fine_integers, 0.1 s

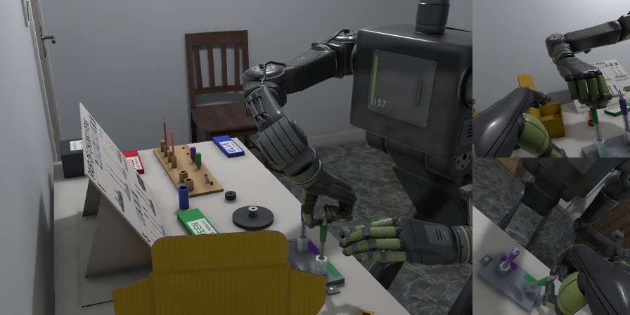R 397 99 118, 0 0 -100, -99 16 0, 2, tips 18 35 107, 19 60 108, 7 43 74, -10 40 66, -22 39 60. L 397 201 122, 42 -67 -61, -74 14 -66, 96, tips 15 12 123, 21 -106 124, 4 -106 125, -13 -107 122, -28 -104 102. Base. Camera 967 656 600, -51 -76 -40, -83 56 -1
39749,9906,11844,20299,-23911,4,186,1781,3460,10700,1859,5973,10829,665,4320,7440,-1013,4018,6585,-2153,3876,5988,39675,20118,12177,15250,-23549,13770,9600,1502,1197,12309,2112,-10565,12424,396,-10619,12530,-1256,-10689,12154,-2815,-10437,10222,0,0,0

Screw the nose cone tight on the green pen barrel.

39747,9819,11831,20178,-24117,32,148,1781,3260,10600,1858,5773,10729,665,4324,7454,-1018,4015,6577,-2122,3928,5940,39666,20117,12174,15250,-23550,13767,9600,1500,1195,12310,2112,-10562,12425,396,-10616,12531,-1257,-10692,12153,-2815,-10435,10223,-2,0,1
